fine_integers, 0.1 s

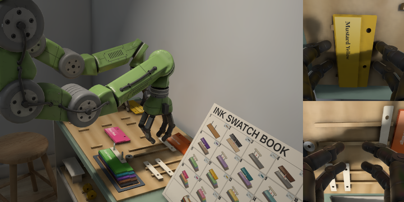R 524 -87 814, -1 0 -100, 100 1 -1, 25, tips 19 -20 146, 18 21 147, -18 20 146, -18 -21 146. L 626 273 765, 0 0 -100, -100 -1 0, 68, tips 18 42 146, 18 -42 146, -18 -42 146, -18 42 146. Base. Camera -11 -978 1368, 46 80 -38, 88 -48 5
52400,-8743,81398,-22041,-22282,200,2515,1871,-2044,14632,1842,2070,14673,-1842,2019,14607,-1842,-2079,14634,62553,27332,76495,22371,-22052,-65,6816,1839,4203,14649,1842,-4213,14639,-1842,-4214,14635,-1842,4200,14647,0,0,0

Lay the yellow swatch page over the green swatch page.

56385,-8181,80195,-22091,-22339,-7,2543,1870,-1999,14593,1842,2097,14681,-1842,2026,14603,-1842,-2017,14708,62559,27337,76439,22362,-22035,-81,6828,1839,4224,14650,1842,-4271,14641,-1842,-4275,14637,-1842,4231,14648,8,-12,-1
